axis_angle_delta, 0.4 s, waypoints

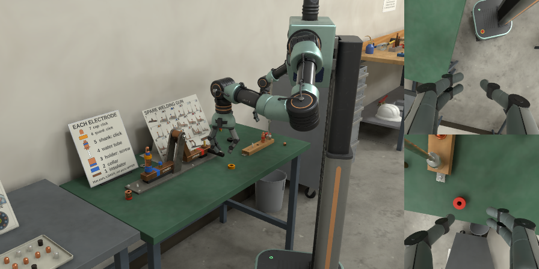R 246 -634 95, 0 0 -100, 97 -26 -1, 57, tips 0 -39 146, 12 35 147, -12 35 147. L 343 362 315, -1 -2 -100, -97 25 1, 29, tips 0 24 145, 12 -22 146, -12 -22 146. Base. Camera 137 1819 940, 18 -92 -36, -98 -19 -1

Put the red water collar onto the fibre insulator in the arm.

right position: -3.4 1.5 -3.7; rotation: -1.00 0.02 0.06 0.2; gripper: 4.8; thumb: 0.0 0.4 -0.1; index: 0.0 0.0 0.0; middle: 0.0 -0.1 0.0
left position: 0.0 0.1 0.0; rotation: -0.97 0.25 -0.03 0.1; gripper: 2.9; thumb: 0.0 0.0 0.0; index: 0.0 0.0 0.0; middle: 0.0 0.0 0.0
base: 0.0 0.0 0.0
